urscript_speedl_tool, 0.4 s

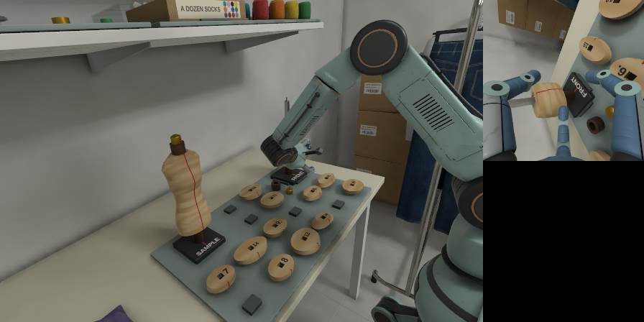R 195 412 869, 48 49 73, -45 85 -27, 74, tips 0 -46 147, 39 23 146, -39 22 146. Base. Camera 569, -4 41 91, 99 10 0

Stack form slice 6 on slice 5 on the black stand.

speedl(in_tool([0.126, 0.105, 0.029, 0.00, 0.01, -0.04]), a=5)
rq_move(114)
set_thumb([0.000, 0.000, 0.000])
set_index([0.000, 0.000, 0.000])
set_middle([-0.003, 0.001, 0.000])
set_base([0.000, 0.000, 0.000])
